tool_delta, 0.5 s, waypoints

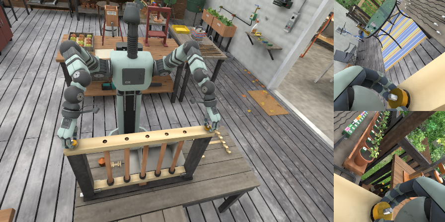R -296 657 450, -1 100 0, -16 0 -99, 21, tips 11 23 104, 19 56 105, 5 56 105, -8 36 47. L 314 657 618, 1 100 0, -53 0 85, 24, tips 15 -22 104, 19 -61 105, 4 -55 105, -8 -36 46. Base. Camera 1814, 10 68 73, 99 -15 0

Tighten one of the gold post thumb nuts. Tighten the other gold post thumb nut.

R500500500500500509485t511527489i498486495m500488496r500500500 L501499500500500500518t498509500i501494500m501489500r500502508 B500500500
